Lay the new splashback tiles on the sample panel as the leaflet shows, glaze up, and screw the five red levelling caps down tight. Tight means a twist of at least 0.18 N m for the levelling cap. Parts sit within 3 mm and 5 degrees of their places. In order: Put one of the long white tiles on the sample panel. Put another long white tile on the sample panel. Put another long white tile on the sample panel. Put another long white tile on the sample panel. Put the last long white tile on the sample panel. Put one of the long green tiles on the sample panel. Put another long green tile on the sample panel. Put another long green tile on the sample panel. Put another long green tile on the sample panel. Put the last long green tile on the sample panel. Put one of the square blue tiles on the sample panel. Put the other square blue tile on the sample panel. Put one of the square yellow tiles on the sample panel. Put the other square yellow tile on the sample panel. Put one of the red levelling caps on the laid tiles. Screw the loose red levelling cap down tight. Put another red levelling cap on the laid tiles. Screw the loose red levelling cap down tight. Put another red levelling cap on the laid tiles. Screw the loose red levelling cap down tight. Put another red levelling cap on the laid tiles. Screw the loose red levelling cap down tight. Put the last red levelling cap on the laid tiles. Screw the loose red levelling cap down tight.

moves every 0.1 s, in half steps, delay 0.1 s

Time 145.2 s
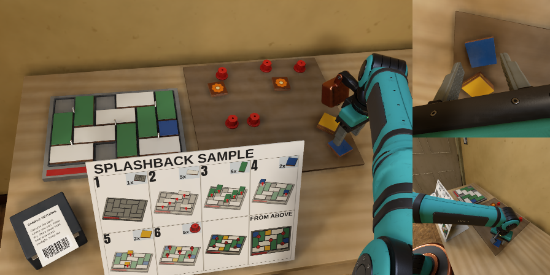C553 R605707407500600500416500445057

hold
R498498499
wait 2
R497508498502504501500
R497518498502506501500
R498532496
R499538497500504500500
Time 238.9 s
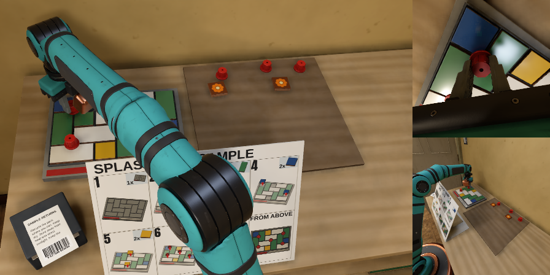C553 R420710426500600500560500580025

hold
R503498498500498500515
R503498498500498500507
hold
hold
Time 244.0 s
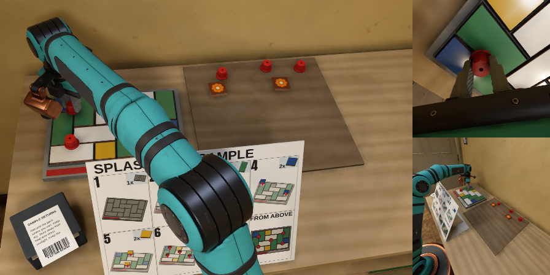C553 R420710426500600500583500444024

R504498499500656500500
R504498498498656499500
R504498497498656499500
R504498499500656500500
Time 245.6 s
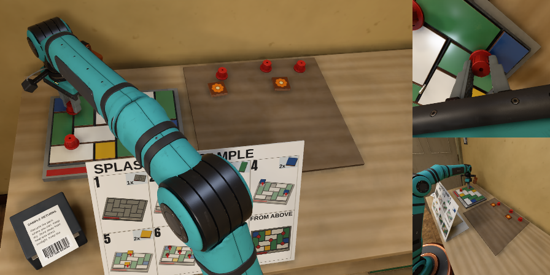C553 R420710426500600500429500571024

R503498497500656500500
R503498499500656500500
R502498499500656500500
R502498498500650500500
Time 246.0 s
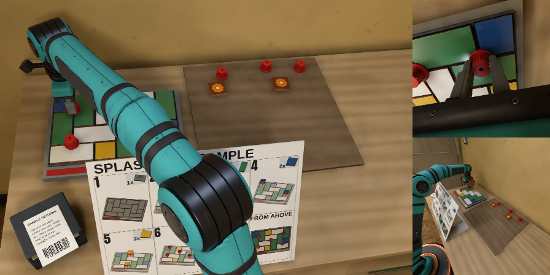C553 R420710426500600500505500600024

R502498498500610500500
R502498499500566500500
hold
hold
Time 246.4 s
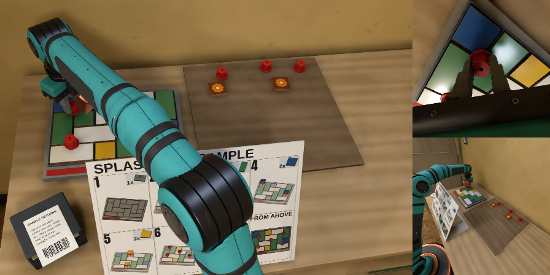C553 R420710426500600500558500581024

hold
hold
R502498499500500500515
R502498499500500500507
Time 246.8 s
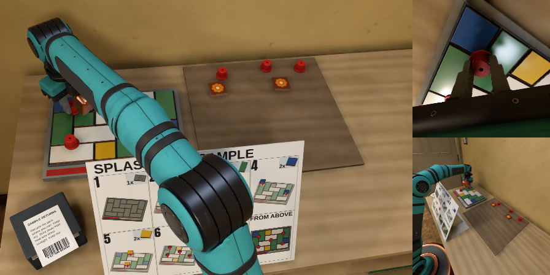C553 R420710426500600500560500580028

R503496498500492500500
R503496498500454500500
R503496498500408500500
R502496499500372500500
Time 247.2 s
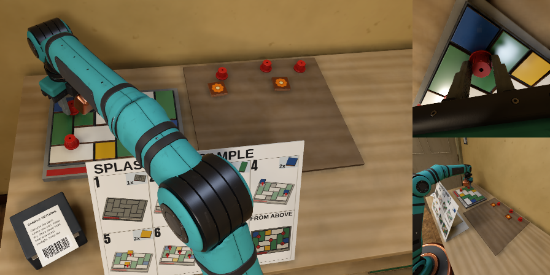C553 R420710426500600500551500586031

R502496499500354500500
R502496499500346500500
R502496500500344500500
R502498498500344500500
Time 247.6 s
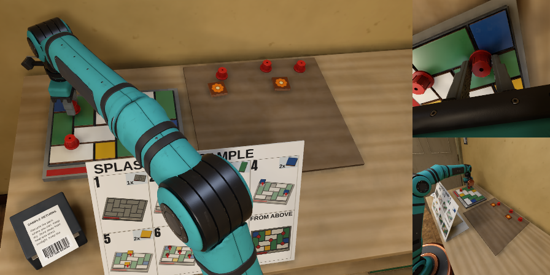C553 R420710426500600499477501597031

R503498499502344501500
R504496498501344503500
R501496499500344503500
R502496499500344500500
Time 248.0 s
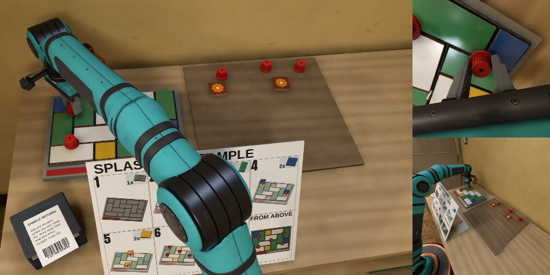C553 R420710426500600500413500549031

R502498499500344500500
R502496500500344500500
R504496498500344502500
R502496498500344502500
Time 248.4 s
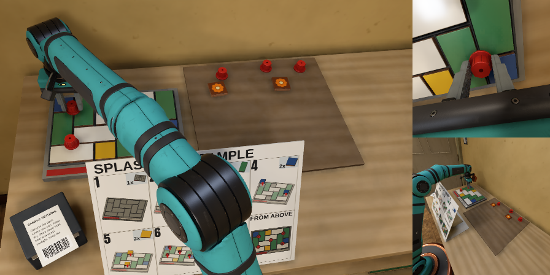C553 R420710426501600500405500468031

R503496499499344502500
R503496500500344500500
R503498500500342500500
R502498499500342500500
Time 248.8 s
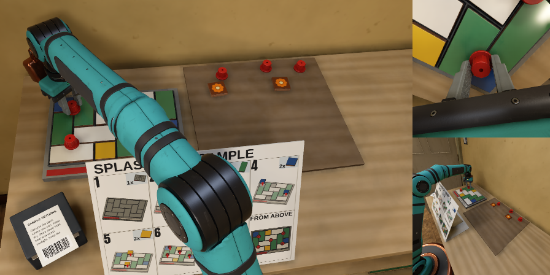C553 R420710426501600500460500408031

R502496499500344500500
R502496498500344502500
R502496498500344502500
R503496499499344502500
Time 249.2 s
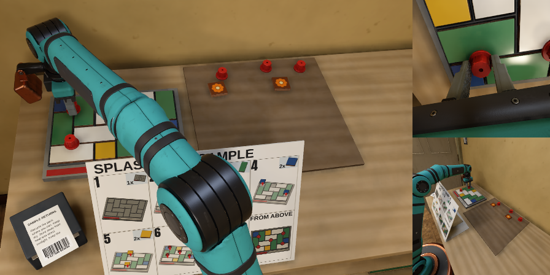C553 R420710426500600500541500409031

R503498499500344500500
R503498500499344499500
R502498499499344498500
R502496499500344500500
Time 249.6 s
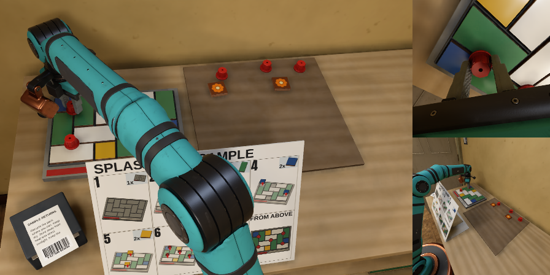C553 R420710426500600500595500469031

R502496500500350500500
R502496498500390500500
R502496498500434500500
hold
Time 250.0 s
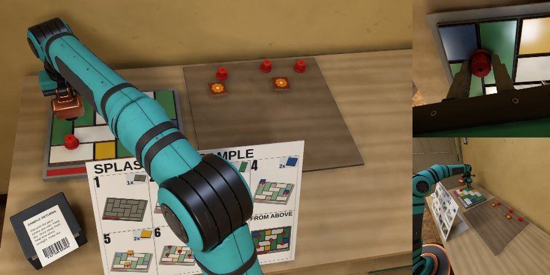C553 R420710426500600500591500541031

R503496499500490500484
hold
hold
hold
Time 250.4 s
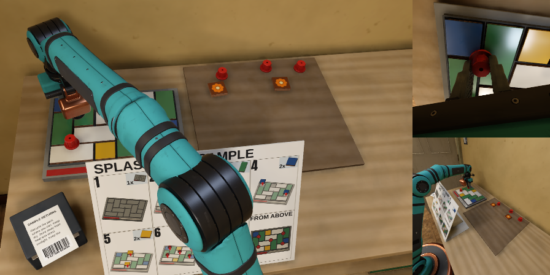C553 R420710426500600500588500548024

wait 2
R503498499500548500500
R503498499500594500500
R503498499500632500500
R503498499500648500500
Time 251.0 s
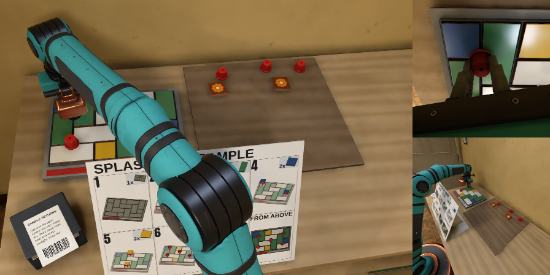C553 R420710426500600500597500522024

R502498498500654500500
R502498500500656500500
R504498499500656500500
R504498498500658500500
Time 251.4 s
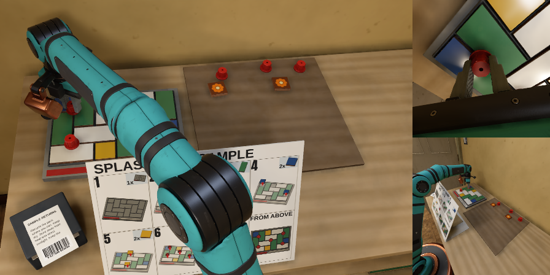C553 R420710426500600500583500445024

R504498499500658500500
R504498498500658500500
R504498497500656500500
R504498499500656500500
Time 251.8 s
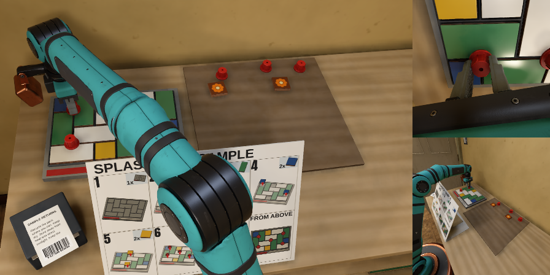C553 R420710426500600500515500401024

R504498498500656500500
R504498497500656500500
R504498499500656500500
R503498498499656498500
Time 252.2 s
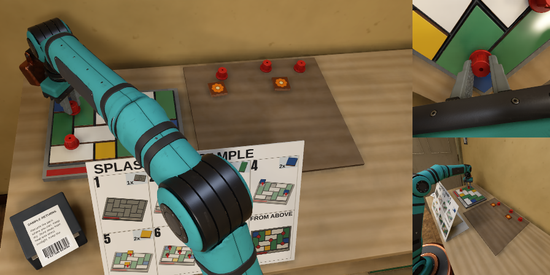C553 R420710426500600500437500423024

R503498497499658499500
R504498498500658500500
R503498497500658500500
R503498496500656500500
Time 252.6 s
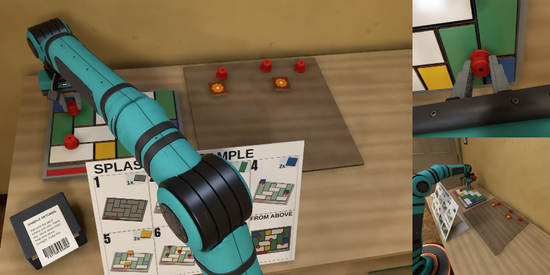C553 R420710426500600500400500495024

R504498498500656500500
R503498497500656500500
R503498496500656500500
R503498497500656500500
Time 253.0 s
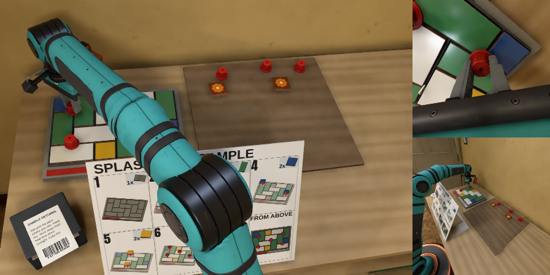C553 R420710426500600500429500571024

R503498497500656500500
R501498498500656500500
R502498499500656500500
R502498498500650500500
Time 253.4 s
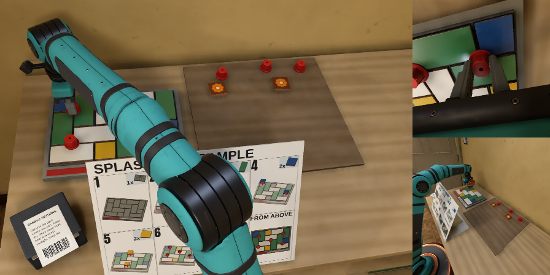C553 R420711426500600500505500600024

R502498498500610500500
R502498499500566500500
hold
hold
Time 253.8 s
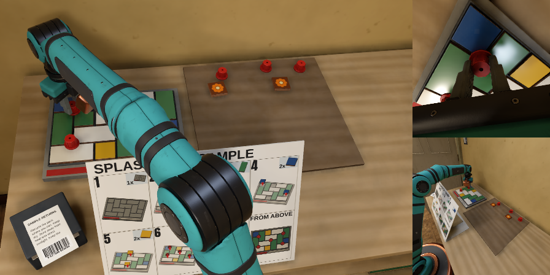C553 R420711426500600500558500581024

hold
hold
R502498499500500500514
R502498499500500500508
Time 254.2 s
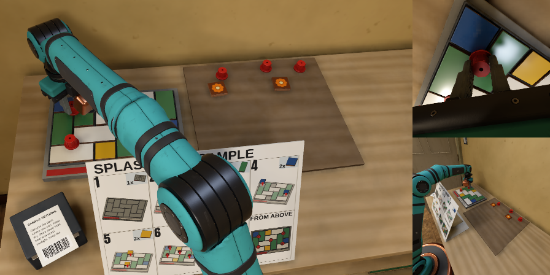C553 R420711426500600500560500580024

hold
hold
R503496498501492502500
R502496499501454502500
